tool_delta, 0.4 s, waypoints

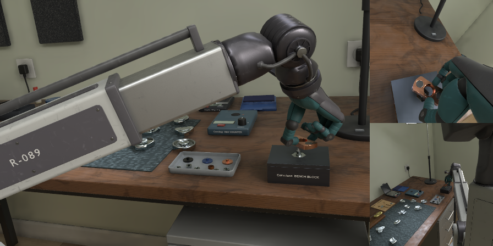R 196 286 663, -23 97 9, 89 17 43, 8, tips 16 27 104, 17 68 105, 7 33 70, -8 29 64, -17 31 56. Base. Camera 348, -3 31 95, 100 10 0

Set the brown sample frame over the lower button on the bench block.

R499499510496504499492t502509495i501491496m500500500r500500499l500500500 B500500500
